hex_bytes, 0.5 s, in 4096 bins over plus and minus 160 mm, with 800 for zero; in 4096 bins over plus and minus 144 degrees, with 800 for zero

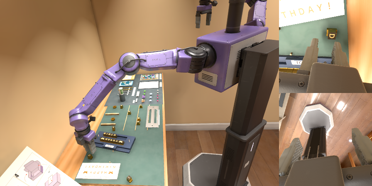R 414 231 1244, 0 100 0, 83 0 55, 94. L -326 657 607, 1 100 0, -89 1 45, 28. Base. Camera 729, -6 50 86, 99 11 0

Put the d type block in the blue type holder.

80080080080080080000081285684E8008007D2B3B800800800
